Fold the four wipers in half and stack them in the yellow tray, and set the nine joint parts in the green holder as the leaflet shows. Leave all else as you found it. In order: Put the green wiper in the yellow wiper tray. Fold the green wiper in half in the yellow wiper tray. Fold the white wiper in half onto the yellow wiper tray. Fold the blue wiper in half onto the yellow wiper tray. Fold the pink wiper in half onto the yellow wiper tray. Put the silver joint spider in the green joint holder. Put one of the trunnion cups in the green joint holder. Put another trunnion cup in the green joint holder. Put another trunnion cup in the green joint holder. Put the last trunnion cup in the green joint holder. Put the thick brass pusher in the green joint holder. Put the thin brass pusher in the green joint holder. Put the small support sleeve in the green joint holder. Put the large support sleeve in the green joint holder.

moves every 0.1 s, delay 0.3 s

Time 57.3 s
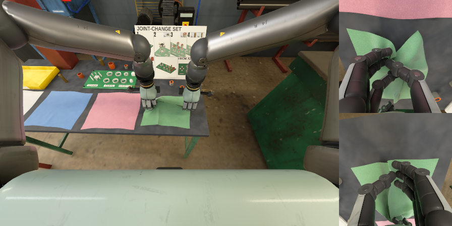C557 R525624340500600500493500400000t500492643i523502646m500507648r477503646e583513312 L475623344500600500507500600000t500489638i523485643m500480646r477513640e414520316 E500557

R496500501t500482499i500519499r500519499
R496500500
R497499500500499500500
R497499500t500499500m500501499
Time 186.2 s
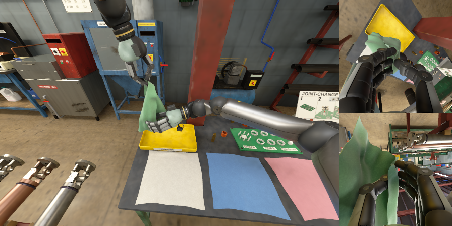C537 R478589347406532491510500400000t500495642i523508647m500511646r477508647e605560300 L475541360525596515582471550000t500506643i523492647m500489646r477492647e416485284 E506537

hold
hold
hold
hold
hold
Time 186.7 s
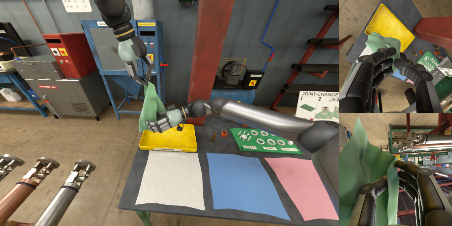C537 R478589347406532491510500400000t500496642i523508647m500511646r477508647e605560300 L475541360525596515582471550000t500506643i523492647m500489646r477492647e416485284 E506537

hold
hold
hold
hold
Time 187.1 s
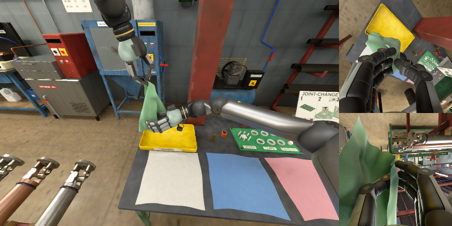C537 R478589347406532491510500400000t500496642i523508647m500511646r477508647e605560300 L475541360525596515582471550000t500506643i523492647m500489646r477492647e416485284 E506537

hold
hold
hold
hold
